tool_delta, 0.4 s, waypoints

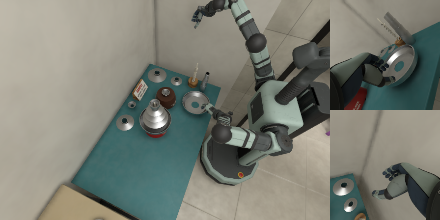R 193 636 980, -36 93 -5, -13 0 99, 52, tips 13 7 105, 18 72 106, 3 72 105, -10 72 102. L 313 1046 622, -18 92 35, 53 39 -75, 28, tips 13 -19 105, 18 -60 105, 3 -59 105, -10 -60 102. Base. Camera 1135, 2 86 51, 100 -2 0

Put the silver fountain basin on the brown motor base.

R499500500500501500501t500499500i500500500m500499500r500500500 L508504501497496506501t500500500i500500501m500500500r500500500
